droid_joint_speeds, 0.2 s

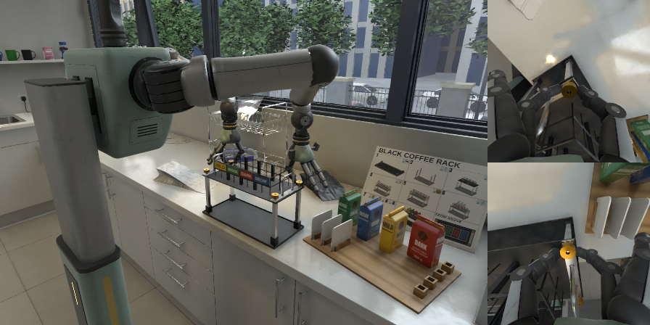R joints 101 42 -119 95 -67 6 -125, 548 -278 205, 0 0 -100, -5 -100 0, 21, tips 0 -22 144, 23 98 133, 0 17 146, -23 95 136. L joints 100 17 -118 92 -65 8 -50, 538 79 204, 1 0 -100, 82 -57 0, 21, tips 0 21 145, 23 -96 135, 0 -18 146, -23 -96 135. Torso joints 870. Base. Camera -324 -874 661, 66 67 -34, 71 -71 -2

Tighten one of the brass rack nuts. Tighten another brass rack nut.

[0.01, 0.00, 0.01, 0.00, -0.02, 0.01, -0.02, 0.97, 0.000, 0.033, -0.010, 0.000, -0.034, 0.031, 0.000, -0.049, -0.020, 0.000, -0.034, 0.030, 0.01, 0.01, -0.01, 0.02, 0.01, 0.00, 0.06, 0.98, 0.000, -0.034, -0.011, 0.000, 0.037, 0.026, 0.000, 0.050, -0.020, 0.000, 0.034, 0.031, -0.002, 0.000, 0.000, 0.00]
